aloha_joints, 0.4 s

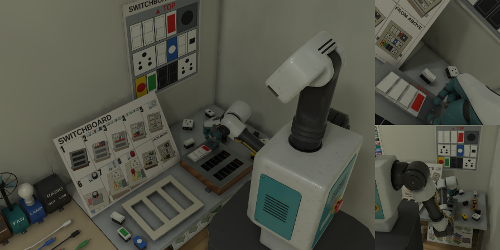R joints 3 19 115 11 -80 14, 451 -317 70, 1 -1 -100, 99 -13 1, 10, tips 15 29 124, 16 64 125, 6 43 75, -10 41 66, -21 39 60. Torso joints 368. Base. Camera -187 604 1051, 50 -60 -63, -77 -64 0
[0.061, 0.325, 2.012, 0.184, -1.394, 0.251, 0.10, 0.015, 0.029, 0.124, 0.016, 0.064, 0.125, 0.006, 0.043, 0.075, -0.010, 0.041, 0.066, -0.021, 0.039, 0.060, 0.368, 0.000, 0.000, 0.000]

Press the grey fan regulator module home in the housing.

[0.054, 0.323, 2.005, 0.183, -1.386, 0.249, 0.00, 0.016, 0.038, 0.122, 0.017, 0.056, 0.123, 0.006, 0.043, 0.071, -0.010, 0.041, 0.063, -0.021, 0.039, 0.057, 0.368, 0.000, 0.000, 0.000]
